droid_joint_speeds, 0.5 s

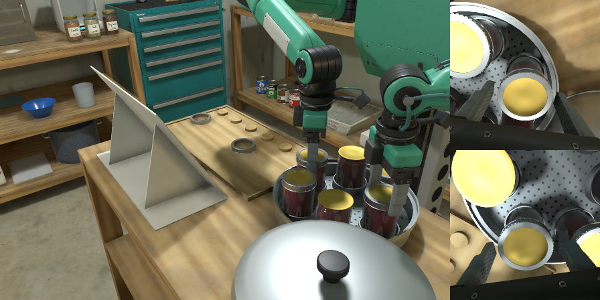R joints 102 0 -111 79 -73 73 121, 579 109 890, 0 0 -100, 73 69 0, 83. L joints 95 54 -100 103 91 -84 -162, 580 298 890, 0 0 -100, 52 85 0, 83. Torso joints 565. Base. Camera 1136 624 1326, -47 -74 -49, -83 56 -5

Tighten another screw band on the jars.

[-0.02, 0.01, 0.05, 0.01, -0.04, 0.04, -0.47, 0.24, 0.00, 0.00, 0.03, 0.00, 0.00, -0.02, 0.48, 0.24, 0.001, 0.000, 0.000, 0.000]
